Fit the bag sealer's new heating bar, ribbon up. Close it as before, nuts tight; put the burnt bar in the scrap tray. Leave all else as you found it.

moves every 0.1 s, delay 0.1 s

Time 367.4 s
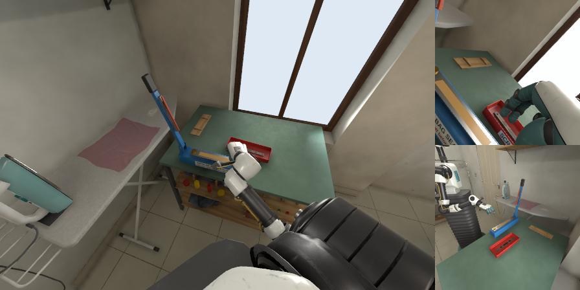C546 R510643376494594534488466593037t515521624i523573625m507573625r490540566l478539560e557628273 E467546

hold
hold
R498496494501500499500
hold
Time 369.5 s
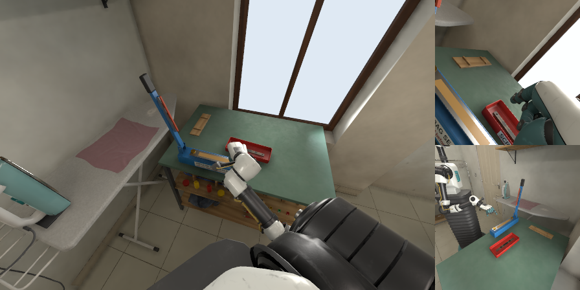C546 R510644374494594534488466593071t516488623i515605624m506544575r490540566l478539560e555629269 E467546

R495474497500500505500t500515501i500485501
R489463500499500509500t500511500i500487500
R481454506499501514500t500507500i500492500m500500499
R474452512498501517500t500505500i500496500
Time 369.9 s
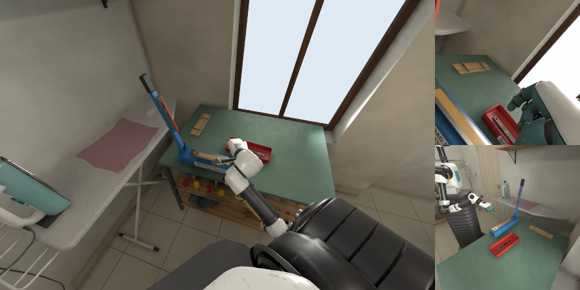C546 R508636373488594533490466593044t516506625i515588625m506544575r490540566l478539560e557628272 E467546

R469453518498501520500t500506500i500495500
R467455521498501522500t500513499i501487499m500500497r500500497l501501498
R466459523498501524500t500504500i500495500m500499500r500500499l501500500
R465461524498501526500t499496500i499503500m500500501r500500501
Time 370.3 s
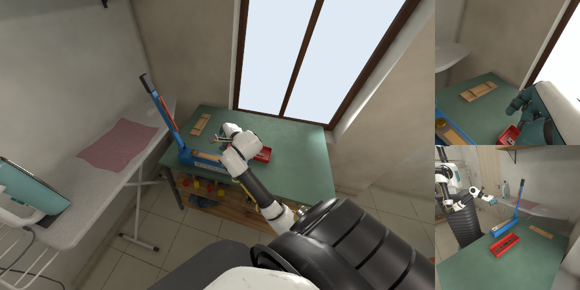C546 R497618379466589531500467594031t516515624i516579625m506544573r490540565l479539559e552627285 E467546

R464462525498501527500r500500502
R463464525498501528500
R462465525498501528500t500498500
R461467526498502528500
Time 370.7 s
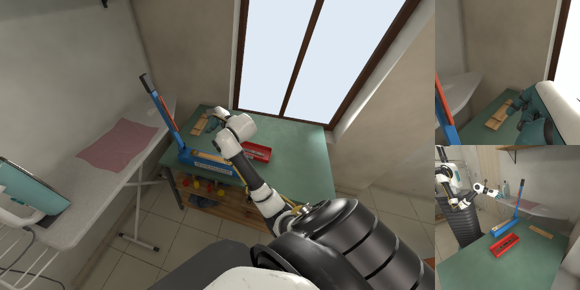C546 R482604388438573529512472595036t515512624i515582625m506544574r490540566l479539560e543625295 E467546

R460468527498502527500
R459469527498502527500
R459470526499501526500
R458471526499501526500
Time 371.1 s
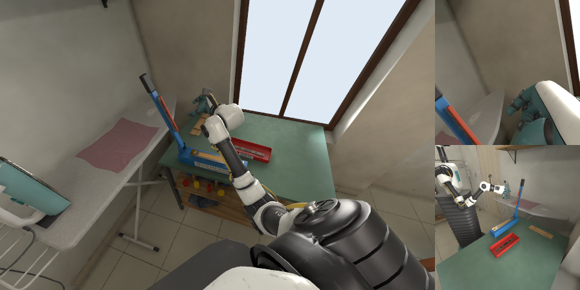C546 R467591399416547529523482596036t515511624i515582625m506544574r490540566l479539560e528622302 E467546

R456473525498501524500
R454475525498502522500
R453478524499502519500
R452481523499502517500
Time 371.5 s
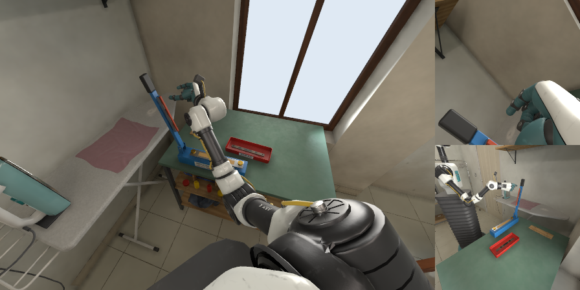C546 R450580409406519529528493596036t515511624i515582625m506544574r490540566l479539560e511616307 E467546

R457486519499501513500
R464492513499501509500
R472496508
R477498505
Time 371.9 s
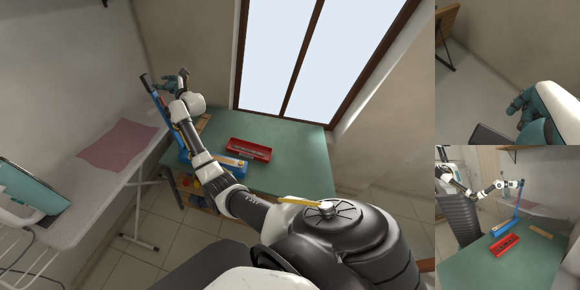C546 R433574417405501530530500595036t515511624i515582625m506544574r490540566l479539560e497608311 E467546

R480498504501500500500
R482499504
R483499504
R484498504
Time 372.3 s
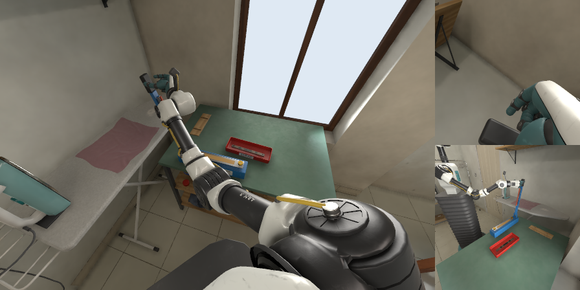C546 R425574420405500530530500595036t515511624i515582625m506544574r490540566l479539560e491603312 E467546

R488498502
R494498500
hold
hold
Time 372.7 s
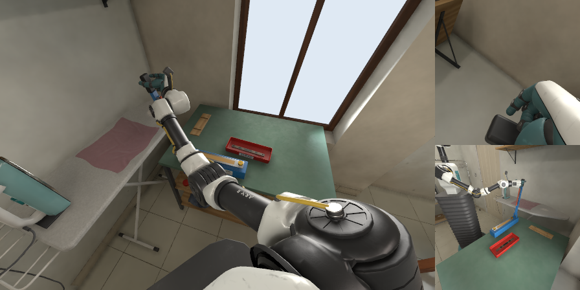C546 R421574421405500530530500595036t515511624i515582625m506544574r490540566l479539560e489600313 E467546

hold
hold
hold
R500498497
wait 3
